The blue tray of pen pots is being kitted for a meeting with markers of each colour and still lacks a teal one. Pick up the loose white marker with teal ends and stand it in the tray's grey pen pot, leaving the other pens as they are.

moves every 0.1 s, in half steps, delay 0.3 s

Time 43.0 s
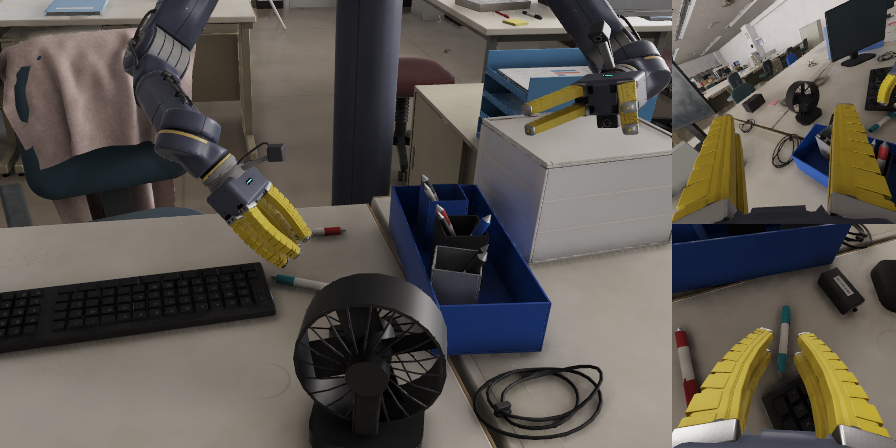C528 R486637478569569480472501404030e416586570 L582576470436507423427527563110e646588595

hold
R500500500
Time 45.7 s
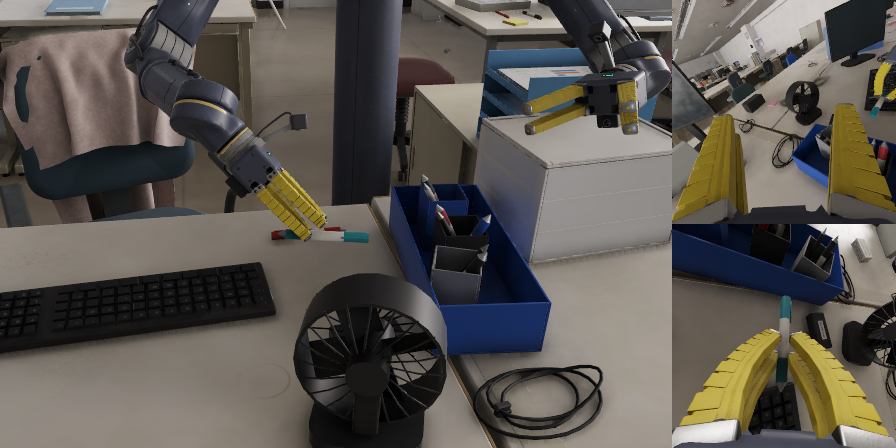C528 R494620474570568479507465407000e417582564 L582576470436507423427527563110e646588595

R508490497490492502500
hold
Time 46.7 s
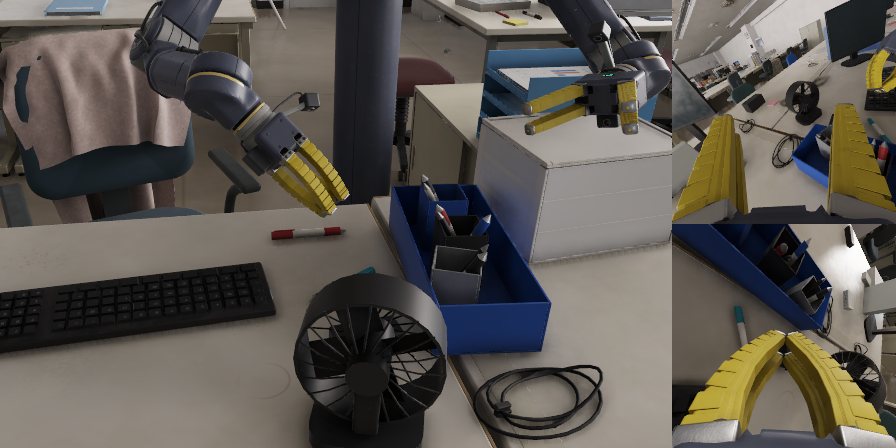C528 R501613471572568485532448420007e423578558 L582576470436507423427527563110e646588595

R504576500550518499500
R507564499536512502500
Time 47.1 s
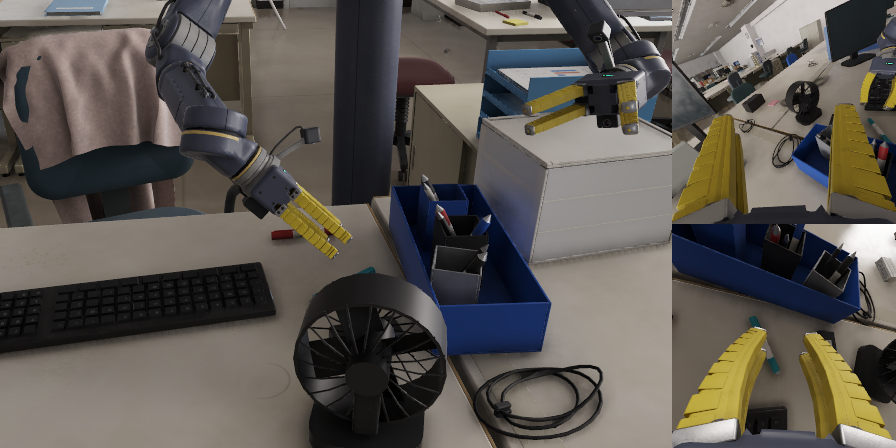C528 R501627471574568501517483403046e432576552 L582576470436507423427527563110e646588595

R502516501
R500506500499500502500
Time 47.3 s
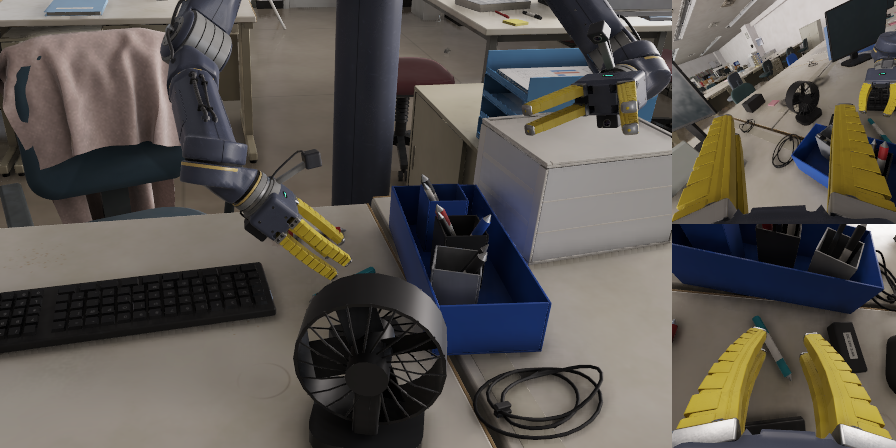C528 R502634471574567508513498401046e440573548 L582576469436507423427527563110e646588595

hold
hold
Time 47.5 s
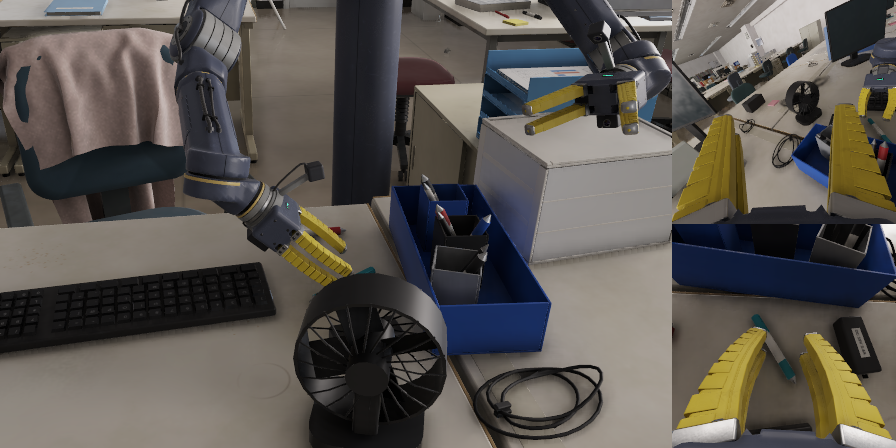C528 R503638471574567508511500401046e443573547 L582576470436507423427527563110e646588595

R502506501
R506514500
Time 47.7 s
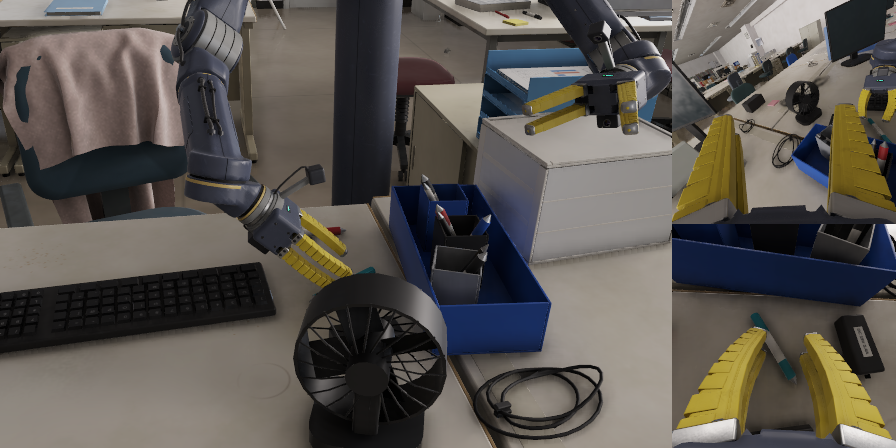C528 R503638471573567508511500401046e443573547 L582576470436507423427527563110e646588595

R506522500
R506526500
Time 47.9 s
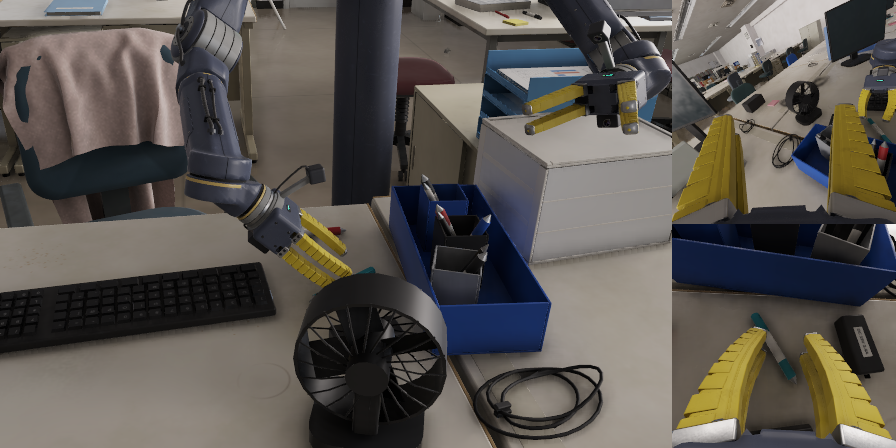C528 R503638471573568508511500401046e443573547 L582576470436507423427527563110e646588595

R502526501
R500520500499500502496
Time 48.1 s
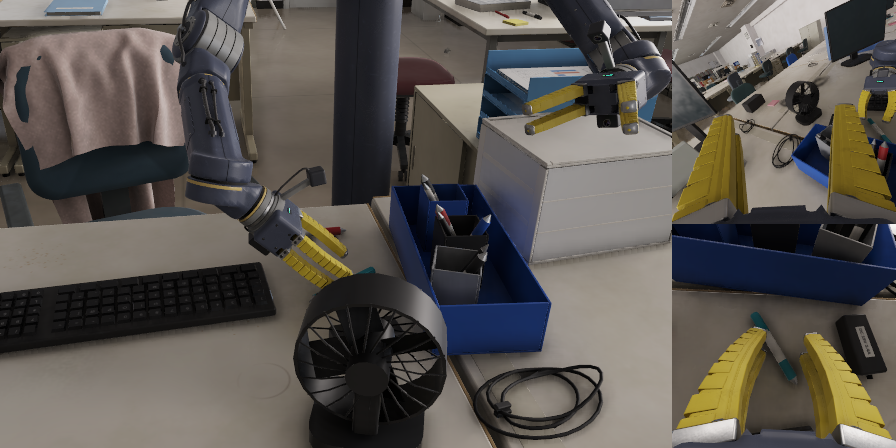C528 R503640471573568508511500401046e444573547 L582576470436507423427527563110e646588595

R492510508499496502500
R482504518500490500493
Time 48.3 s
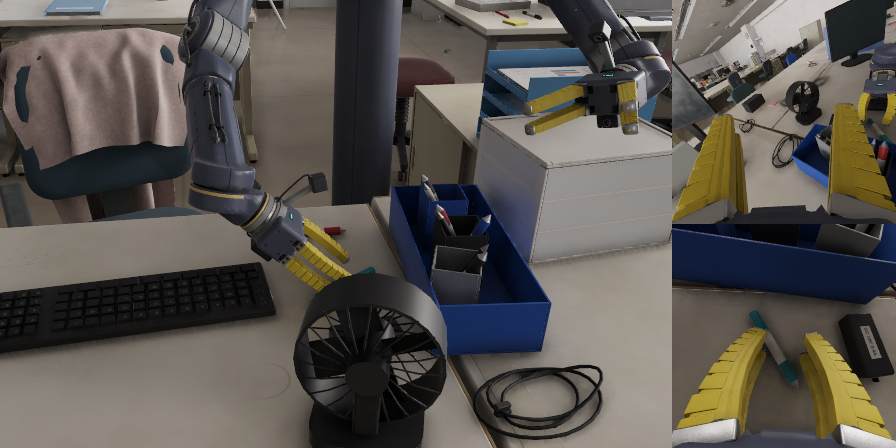C528 R504643471573567508511500401046e448572546 L582576470436507423427527563110e646588595

R475502524500488500500
R475500524500488500491
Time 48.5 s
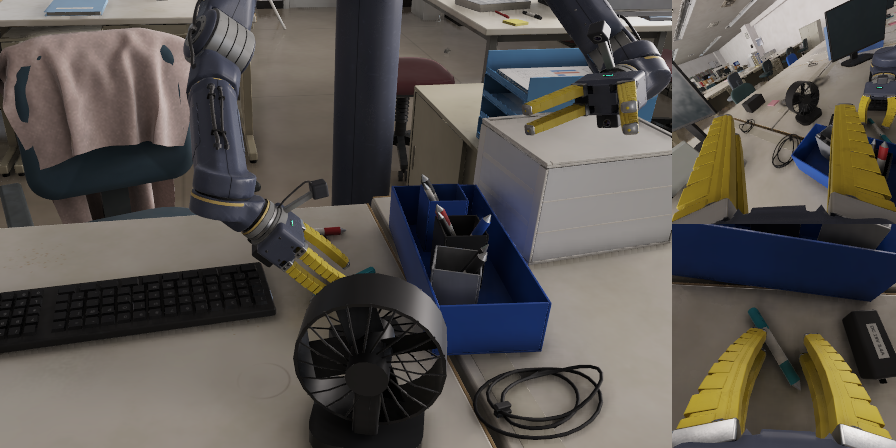C528 R504645472573568508511500401046e449572546 L582576470436507423427527563110e646588595

R477500525500486500500
R477500523502486501496
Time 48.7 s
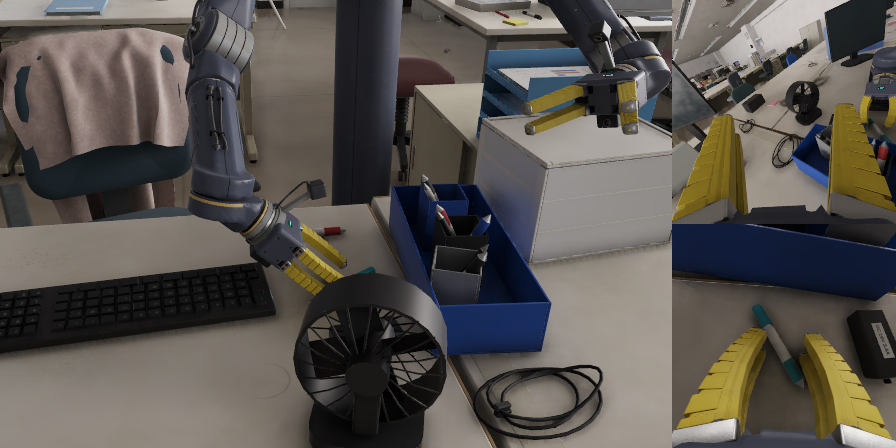C528 R502645473573568511515500401045e448572546 L582576470436507423427527563110e646588595

R479500524502486501500
R479500524500486500496
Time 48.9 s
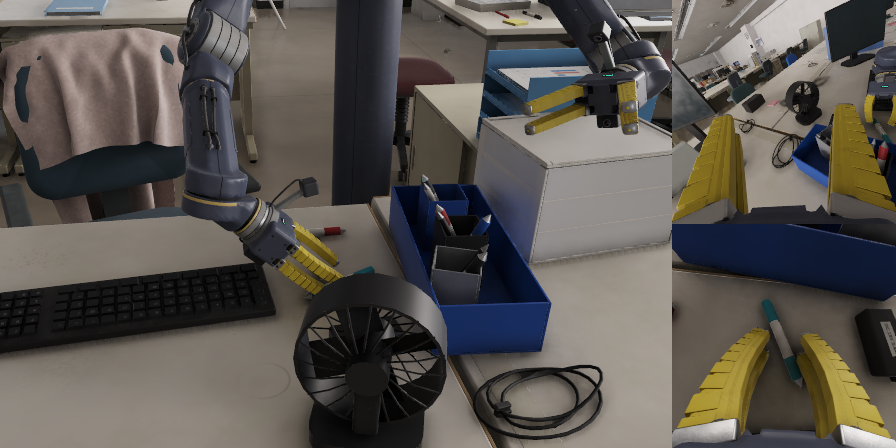C528 R499645476572568514519500402037e445574547 L582576470436507423427527563110e646588595

R477500523501486498500
R478500521500488500500
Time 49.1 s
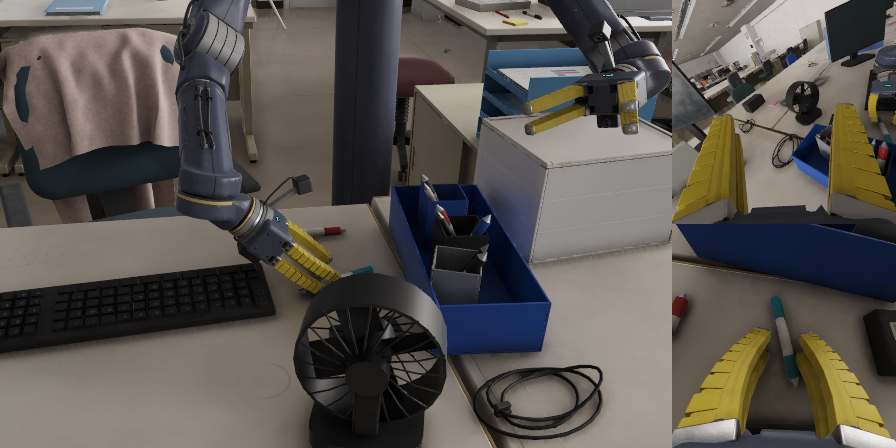C528 R496645479571568518525500403034e443574548 L582576470436507423427527563110e646588595

R486498514500492500500
R495500507
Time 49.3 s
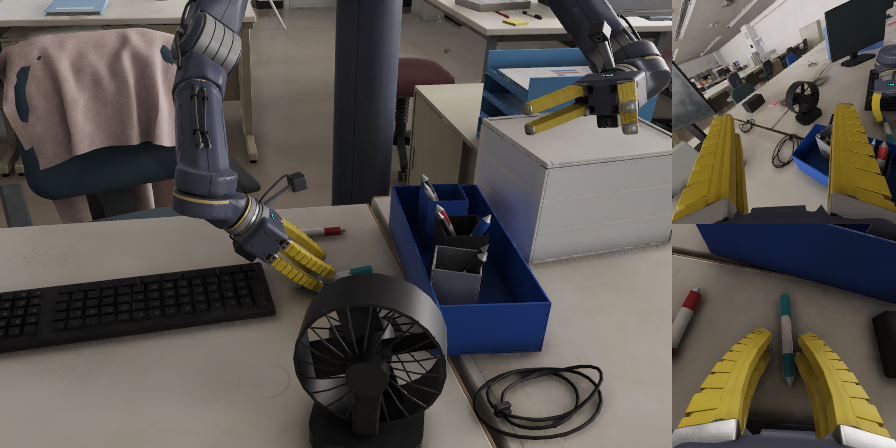C528 R495645481570568521529500404031e442574548 L582576470436507423427527563110e646588595

hold
hold
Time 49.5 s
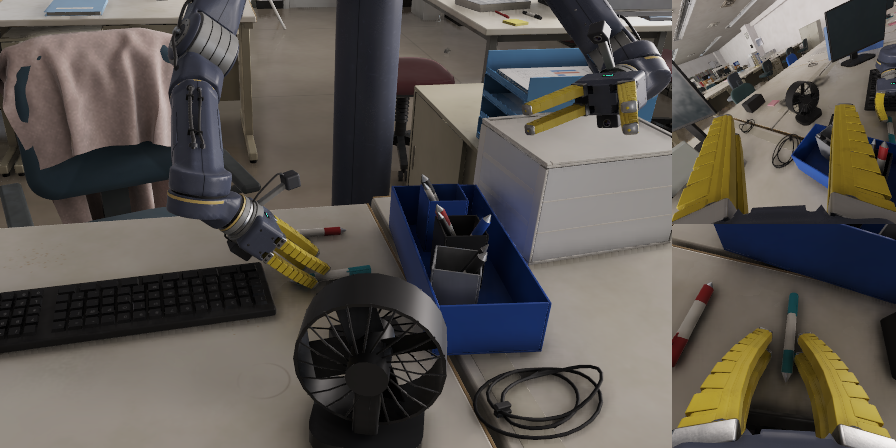C528 R492645484569568524534499406031e440575549 L582576470436507423427527563110e646588595

hold
R504502495500506500500
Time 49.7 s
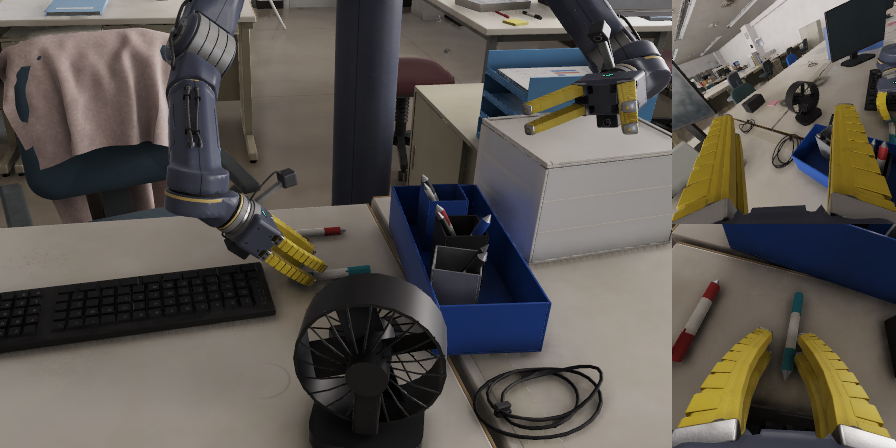C528 R492645484569568525535500406031e440575549 L582576470436507423427527563110e646588595

R506502492500512500500
R506504492500516500500
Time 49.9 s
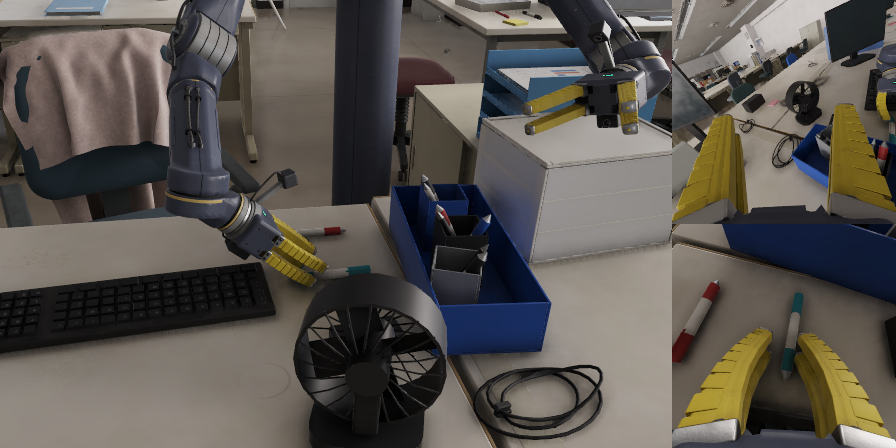C528 R492645484569568525535500406031e440575549 L582576470436507423427527563110e646588595

R506504490500516500469
R503508493
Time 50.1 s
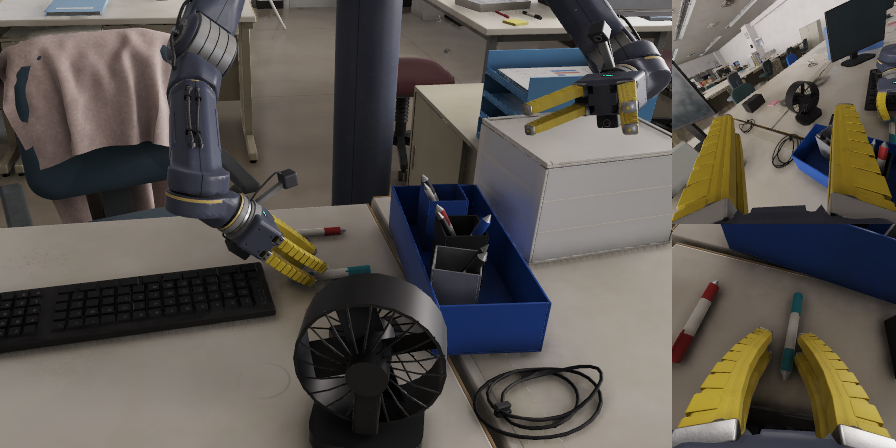C528 R492646483570568523532500405031e440576550 L582576470436507423427527563110e646588595

R502510496
hold
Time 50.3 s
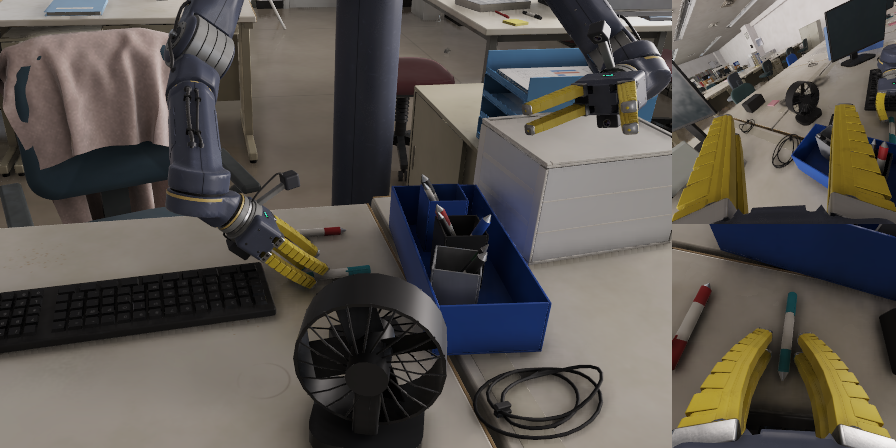C528 R493646482571568519526500404031e438577552 L582576470436507423427527563110e646588595

hold
hold
